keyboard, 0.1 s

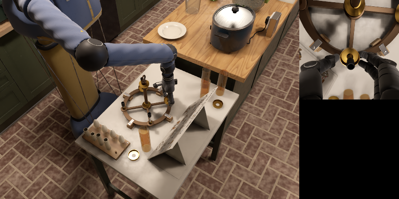R 34 1199 1005, 2 100 2, -18 -2 98, 55, tips 0 -39 176, 15 39 178, -15 39 178. Base. Camera 1255, -5 77 64, 100 7 0

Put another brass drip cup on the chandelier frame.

> r10 z6 index 0 1 0 middle 0 1 0
